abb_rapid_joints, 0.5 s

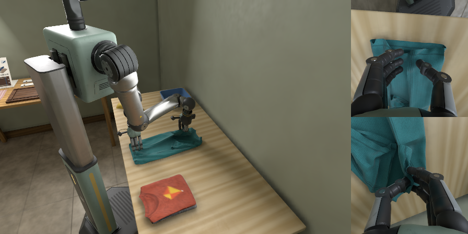R joints 9 -7 1 90 74 -96 -131, 486 -217 76, 12 23 -97, 54 80 26, 0, tips 0 -6 142, 23 4 144, 0 12 147, -23 3 145. L joints 59 -2 -122 101 -53 -34 70, 191 -89 39, -8 -17 -98, 45 87 -19, 27, tips 0 23 145, 23 -21 146, 0 -21 146, -23 -21 147. Torso joints 919. Base. Camera -324 -885 897, 61 56 -57, 68 -74 0
T_ROB_R: MoveAbsJ [8.6,-7.2,1.4,90.1,74.1,-96.4,-130.6], vmax, fine, tool0;
T_ROB_R: g_MoveTo 0.0;
T_ROB_R: Set_thumb [0.0,-5.7,141.8];
T_ROB_R: Set_index [23.0,3.8,144.0];
T_ROB_R: Set_middle [0.0,11.9,146.9];
T_ROB_R: Set_ring [-23.0,3.5,144.5];
T_ROB_L: MoveAbsJ [58.9,-2.3,-121.9,100.9,-52.9,-33.6,69.7], vmax, fine, tool0;
T_ROB_L: g_MoveTo 26.8;
T_ROB_L: Set_thumb [0.0,23.4,144.6];
T_ROB_L: Set_index [23.0,-21.2,146.5];
T_ROB_L: Set_middle [0.0,-21.2,146.3];
T_ROB_L: Set_ring [-23.0,-21.3,146.5];
Set_torso [918.6];
Set_base [0.0,0.0,0.0];

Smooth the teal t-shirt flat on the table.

T_ROB_R: MoveAbsJ [8.6,-6.9,1.0,90.3,74.2,-96.7,-130.3], vmax, fine, tool0;
T_ROB_R: Set_thumb [0.0,-0.4,139.4];
T_ROB_R: Set_index [23.0,3.7,144.5];
T_ROB_R: Set_middle [0.0,2.9,143.6];
T_ROB_R: Set_ring [-23.0,3.2,144.4];
T_ROB_L: MoveAbsJ [64.5,-3.3,-119.1,108.8,-60.5,-34.7,76.5], vmax, fine, tool0;
T_ROB_L: g_MoveTo 30.5;
T_ROB_L: Set_thumb [0.0,24.7,144.6];
T_ROB_L: Set_index [23.0,-23.8,146.5];
T_ROB_L: Set_middle [0.0,-23.7,146.4];
T_ROB_L: Set_ring [-23.0,-23.9,146.6];
Set_torso [917.7];
